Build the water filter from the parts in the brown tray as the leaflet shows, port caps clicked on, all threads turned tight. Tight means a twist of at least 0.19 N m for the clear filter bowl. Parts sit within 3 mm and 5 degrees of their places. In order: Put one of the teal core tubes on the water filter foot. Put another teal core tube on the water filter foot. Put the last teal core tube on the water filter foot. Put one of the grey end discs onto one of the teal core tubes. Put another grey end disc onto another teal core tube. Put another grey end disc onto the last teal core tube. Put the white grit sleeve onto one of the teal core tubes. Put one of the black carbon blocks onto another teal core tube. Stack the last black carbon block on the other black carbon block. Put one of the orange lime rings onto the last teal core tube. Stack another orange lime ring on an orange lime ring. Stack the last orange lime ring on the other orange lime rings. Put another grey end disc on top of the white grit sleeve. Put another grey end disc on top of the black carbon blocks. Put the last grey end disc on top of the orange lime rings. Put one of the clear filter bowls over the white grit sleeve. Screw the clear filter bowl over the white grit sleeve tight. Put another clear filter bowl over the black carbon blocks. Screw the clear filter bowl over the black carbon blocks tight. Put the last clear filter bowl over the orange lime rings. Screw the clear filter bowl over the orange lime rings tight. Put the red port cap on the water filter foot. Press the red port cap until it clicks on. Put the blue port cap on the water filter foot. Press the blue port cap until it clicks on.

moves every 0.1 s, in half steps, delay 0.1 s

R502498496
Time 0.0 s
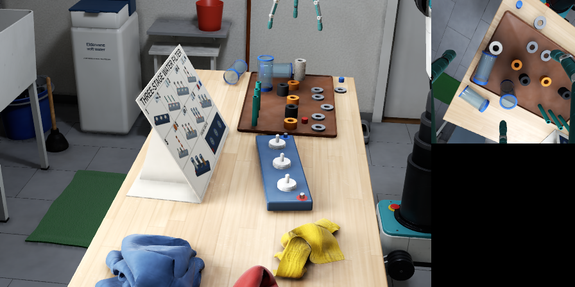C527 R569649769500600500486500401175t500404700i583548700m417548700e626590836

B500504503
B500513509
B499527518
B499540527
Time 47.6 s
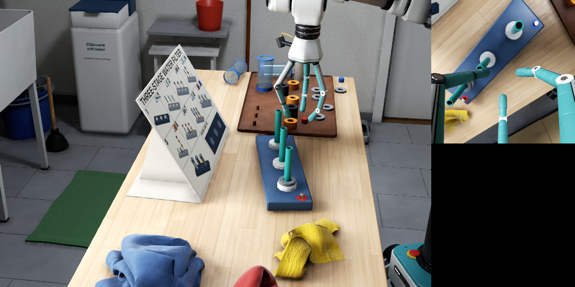C527 R555663614499600500597501523052t500467699i528516699m472516699e573597702

R547536641501506498500e525518642
R550534640
R550534640503506499500
R550536640503506499500
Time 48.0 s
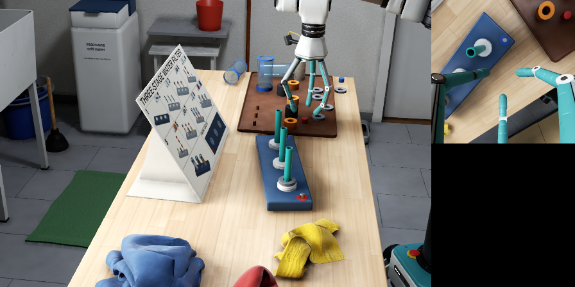C527 R562669636499600499598501520052t500467699i528516699m472516699e577599724

R547536641503506499500
R547536641501506498500
R547534641
R547534641501506498500e592532633
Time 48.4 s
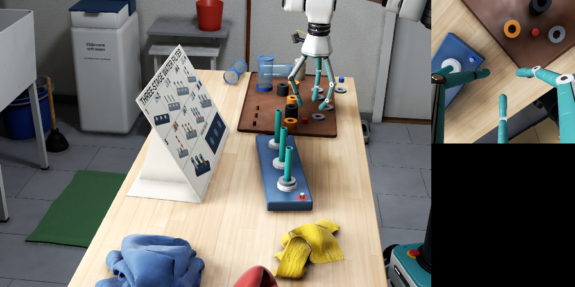C527 R569674655499600500598501518052t500467699i528516699m472516699e585604745

R548536639e602530627
R545542631503504499500e606530618
R541548620503504499500
R533558595
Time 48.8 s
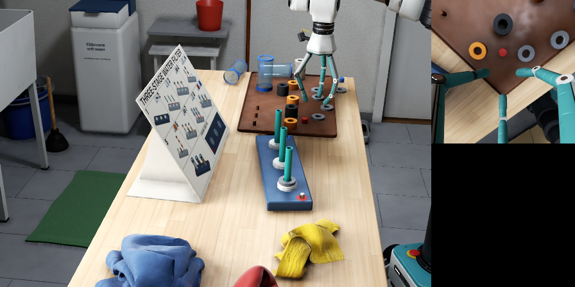C527 R577680679499600500599501515052t500467699i528516699m472516699e601609765

R526562567
R515556538
R509544518
hold
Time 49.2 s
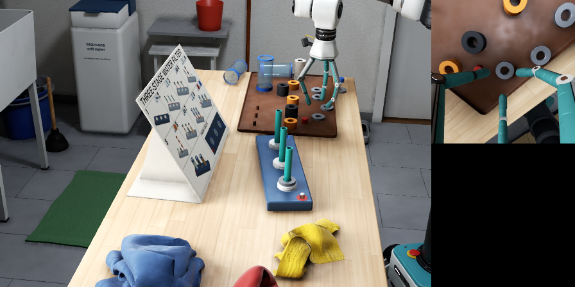C527 R581690692500600500599500514052t500467699i528516699m472516699e612614775

hold
hold
R501500498
hold
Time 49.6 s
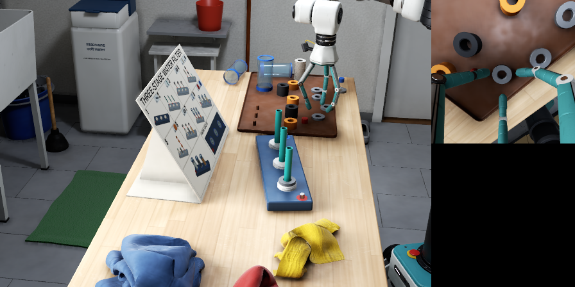C527 R582693693500600501599500514052t500467699i528516699m472516699e613615775

hold
hold
hold
hold
R502496496
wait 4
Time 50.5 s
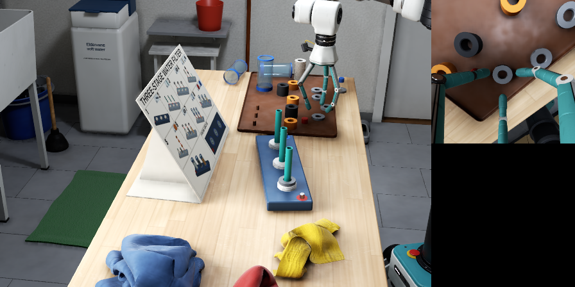C527 R582693693500600501599500514052t500467699i528516699m472516699e613615775

R501508498497500501500
R501520498
R500534500
R500540500
R501538498
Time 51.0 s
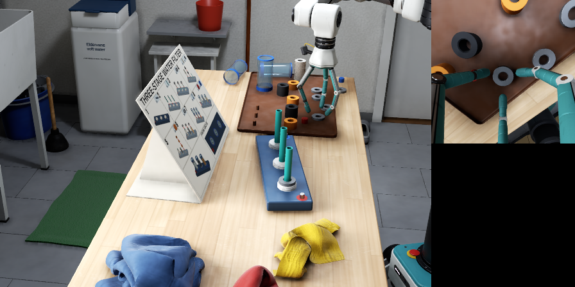C527 R581696693500600500599500514052t500467699i528516699m472516699e613616775

R503528497
R503518499
hold
hold
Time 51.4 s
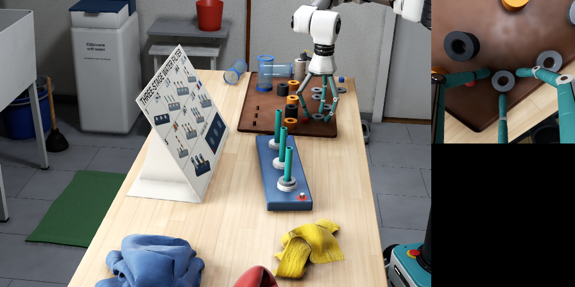C527 R581701693500600500599500514052t500467699i528516699m472516699e613617775

hold
Rt500505500i496498500m504498500
hold
Rt500505500m504498500
Rt500505500i496498500m504498500
